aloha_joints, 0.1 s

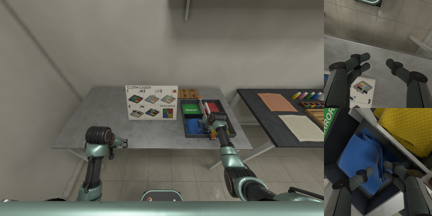R joints 17 12 77 15 -76 133, 576 -313 860, 30 4 -95, -69 -69 -25, 20, tips 0 -19 145, 12 18 147, -12 18 147. L joints -10 5 131 5 -109 -76, 383 249 972, 21 0 -98, -17 98 -4, 32, tips 0 25 145, 12 -24 146, -12 -24 147. Torso joints 836. Base. Head 0 49. Camera 132 0 1595, 66 0 -75, 0 -100 0
[-0.168, 0.085, 2.280, 0.083, -1.900, -1.334, 0.25, 0.000, 0.025, 0.145, 0.012, -0.024, 0.146, -0.012, -0.024, 0.147, 0.289, 0.206, 1.343, 0.258, -1.335, 2.327, 0.16, 0.000, -0.019, 0.145, 0.012, 0.018, 0.147, -0.012, 0.018, 0.147, 0.836, 0.000, 0.000, 0.000, 0.000, 0.849]

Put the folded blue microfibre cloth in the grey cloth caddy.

[-0.168, 0.086, 2.280, 0.084, -1.900, -1.333, 0.25, 0.000, 0.025, 0.145, 0.012, -0.024, 0.146, -0.012, -0.024, 0.147, 0.283, 0.221, 1.419, 0.246, -1.422, 2.346, 0.15, 0.000, -0.019, 0.145, 0.012, 0.018, 0.147, -0.012, 0.018, 0.146, 0.836, 0.000, 0.000, 0.000, 0.000, 0.849]
